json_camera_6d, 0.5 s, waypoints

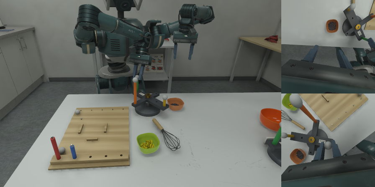R -18 -86 901, -19 98 10, -91 -21 36, 23. L 213 -188 864, -1 88 48, -99 -7 11, 64. Base. Camera 1265, 1 -88 -48
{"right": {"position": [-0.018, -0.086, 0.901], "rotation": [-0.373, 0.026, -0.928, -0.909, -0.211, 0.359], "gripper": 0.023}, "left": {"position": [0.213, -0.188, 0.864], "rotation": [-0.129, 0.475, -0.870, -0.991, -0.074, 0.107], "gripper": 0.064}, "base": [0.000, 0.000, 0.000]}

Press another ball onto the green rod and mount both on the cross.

{"right": {"position": [-0.018, -0.084, 0.902], "rotation": [-0.372, 0.024, -0.928, -0.909, -0.210, 0.359], "gripper": 0.034}, "left": {"position": [0.213, -0.188, 0.864], "rotation": [-0.129, 0.475, -0.870, -0.991, -0.074, 0.107], "gripper": 0.064}, "base": [0.000, 0.000, 0.000]}
